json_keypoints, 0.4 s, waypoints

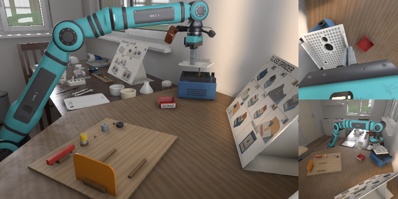R 860 345 205, 0 0 -100, -31 -95 0, 3. Base. Camera 884 -707 414, -21 91 -36, 98 22 0
{"arm": {"points": [859.8, 345.2, 325.2, 863.2, 355.9, 205.2, 856.0, 333.7, 205.3]}, "base": [0.0, 0.0, 0.000]}

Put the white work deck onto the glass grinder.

{"arm": {"points": [876.5, 397.9, 284.4, 876.0, 407.2, 164.4, 876.2, 387.2, 164.5]}, "base": [0.1, -0.1, 0.000]}
